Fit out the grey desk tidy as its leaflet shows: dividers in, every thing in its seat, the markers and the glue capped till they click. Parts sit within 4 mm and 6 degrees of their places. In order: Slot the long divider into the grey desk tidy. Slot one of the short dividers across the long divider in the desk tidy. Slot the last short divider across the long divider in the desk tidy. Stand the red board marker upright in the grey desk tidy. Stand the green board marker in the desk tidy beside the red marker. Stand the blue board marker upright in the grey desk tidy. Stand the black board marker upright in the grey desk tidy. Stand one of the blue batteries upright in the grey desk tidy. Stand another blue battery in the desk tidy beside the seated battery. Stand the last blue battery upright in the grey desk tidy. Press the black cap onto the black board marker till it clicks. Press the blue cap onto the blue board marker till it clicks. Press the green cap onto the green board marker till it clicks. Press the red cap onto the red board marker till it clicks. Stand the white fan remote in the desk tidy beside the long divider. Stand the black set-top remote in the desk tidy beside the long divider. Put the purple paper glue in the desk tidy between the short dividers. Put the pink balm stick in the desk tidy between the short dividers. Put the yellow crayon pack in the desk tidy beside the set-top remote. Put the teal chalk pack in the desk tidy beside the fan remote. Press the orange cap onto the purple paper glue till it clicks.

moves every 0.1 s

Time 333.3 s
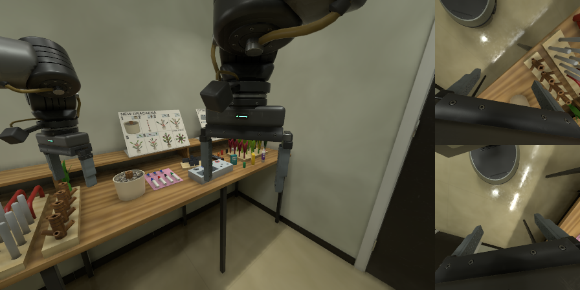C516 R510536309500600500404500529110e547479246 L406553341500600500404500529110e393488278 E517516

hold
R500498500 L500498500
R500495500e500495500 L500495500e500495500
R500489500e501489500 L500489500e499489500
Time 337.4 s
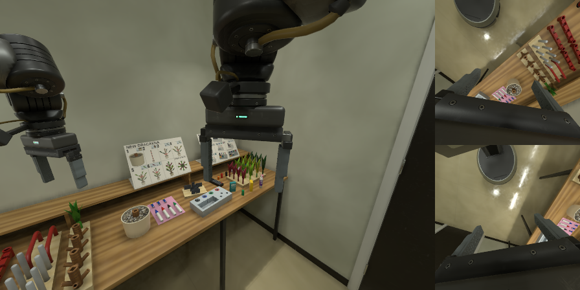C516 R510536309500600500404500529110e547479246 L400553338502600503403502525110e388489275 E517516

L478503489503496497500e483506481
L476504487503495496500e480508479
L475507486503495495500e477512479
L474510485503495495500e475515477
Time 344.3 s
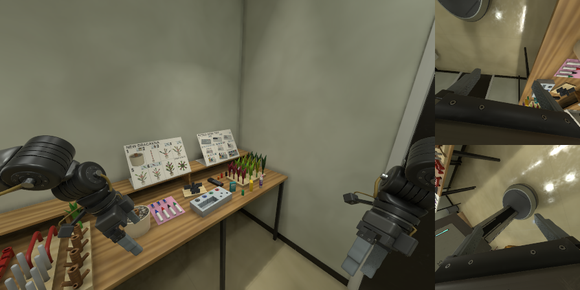C516 R576592311450584478576555534110e633530264 L442595339537591520453500588110e361542299 E517516

R533525502488531498500
R533525503488531498500
R533525503488530498500
R534525503487530497500
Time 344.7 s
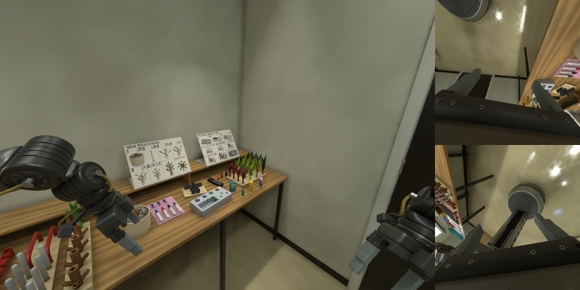C516 R591604313443581488582555483110e642540258 L442595339537591520453500588110e361542299 E517516

R534525503487531497500
R534525503488531497500
R535525503488531498500
R535524503488530498500
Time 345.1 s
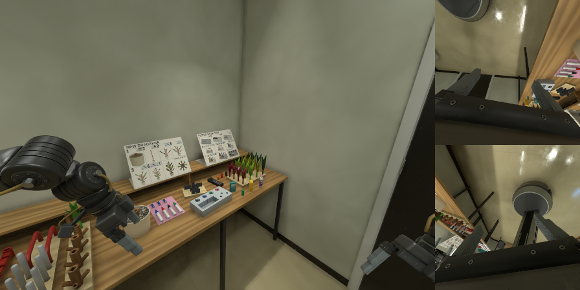C516 R605614314443582498567545441110e647548252 L442595339537591520453500588110e362542299 E517516

R536525503487530497500
R536525502487530497500e506512491
R536525502487530497500e506510491
R535525501488530497500
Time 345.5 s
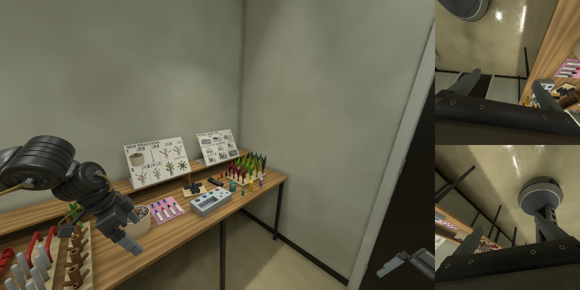C516 R619624315446584506537530412110e650553248 L442595339537591520453500588110e362542299 E517516

R536525501487531497500
R536525502487530497500
R537524501487530497500
R535523501487529496500
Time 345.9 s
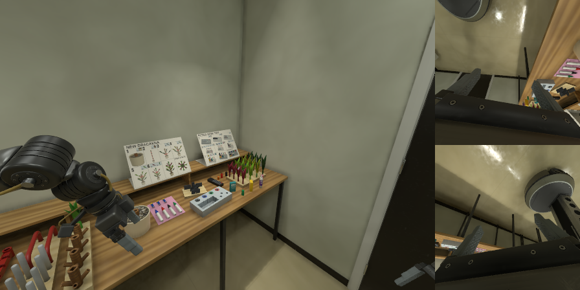C516 R634634315453588511497511401110e650558248 L442595339537591520452500588110e362542299 E517516

R529519500489524497500
R521514500492518498500
R511507500496509499500
R504502500498503499500
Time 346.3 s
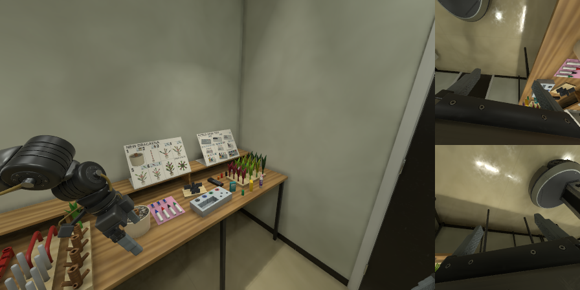C516 R643640315459590512471500404110e650561250 L442595339537591520453500588110e361542299 E517516

hold
hold
hold
B505500500
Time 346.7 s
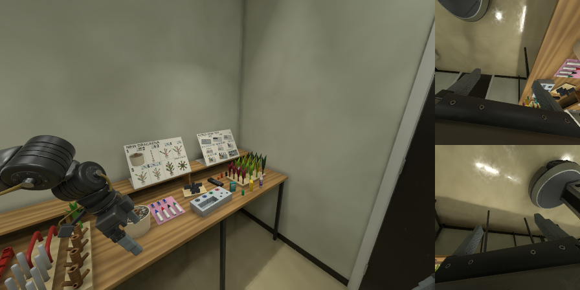C516 R643640315459591512471499404110e650561250 L442595339537591520453500588110e362542299 E517516

B514500501
B525500501
R501502503500500500500 B535500502
B544500502
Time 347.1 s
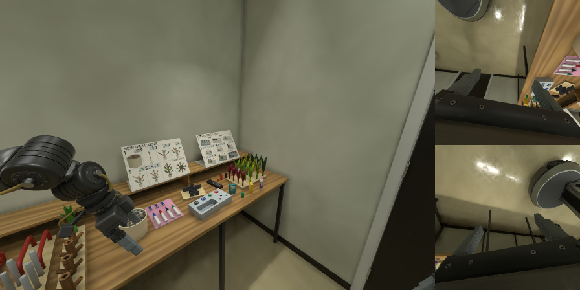C516 R643640315460591512471500404110e650561251 L442595340537591520452500588110e362542300 E517516

B552500502
B559500502
B564500503
R500501502 B568500503
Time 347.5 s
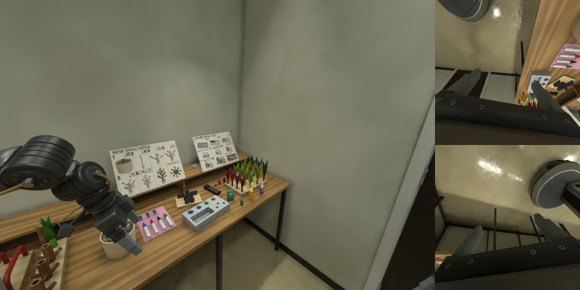C516 R643640315460591512471500404110e650561250 L442595340537591520452500588110e362542300 E517516

B570500503
B571500503
B571500504
B567500504
